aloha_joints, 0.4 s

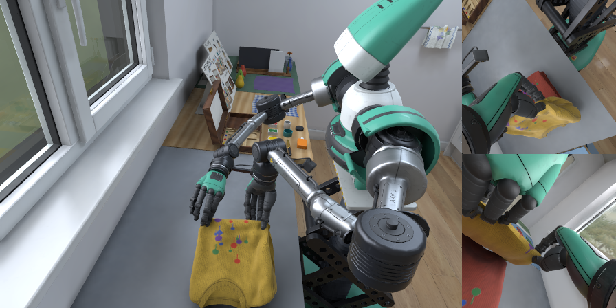R joints 68 12 -81 85 102 -15 -54, 463 250 169, 23 62 -75, -4 77 63, 2, tips 15 36 125, 21 52 126, 9 53 128, -13 47 122, -28 49 109. L joints 100 77 -97 140 87 -82 -26, 309 238 169, 1 55 -84, -3 84 55, 0, tips 14 -36 125, 21 -51 126, 5 -51 126, -13 -48 122, -28 -49 110. Torso joints 235. Base. Camera 356 834 783, 7 -83 -56, -99 -11 4
[1.749, 1.337, -1.698, 2.439, 1.520, -1.436, -0.451, 0.00, 0.014, -0.036, 0.125, 0.021, -0.051, 0.126, 0.005, -0.051, 0.126, -0.013, -0.048, 0.122, -0.028, -0.049, 0.110, 1.185, 0.215, -1.417, 1.483, 1.772, -0.269, -0.939, 0.02, 0.015, 0.036, 0.125, 0.021, 0.052, 0.126, 0.009, 0.053, 0.128, -0.013, 0.047, 0.122, -0.028, 0.049, 0.109, 0.235, 0.000, 0.000, 0.000]

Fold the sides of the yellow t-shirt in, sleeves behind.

[1.753, 1.195, -1.775, 2.414, 1.449, -1.414, -0.327, 0.00, 0.019, -0.073, 0.107, 0.019, -0.030, 0.116, 0.005, -0.040, 0.120, -0.013, -0.047, 0.122, -0.028, -0.049, 0.110, 1.066, 0.271, -1.326, 1.506, 1.837, -0.326, -1.110, 0.00, 0.020, 0.073, 0.106, 0.019, 0.029, 0.115, 0.004, 0.039, 0.120, -0.013, 0.047, 0.122, -0.028, 0.049, 0.109, 0.236, 0.000, 0.000, 0.000]
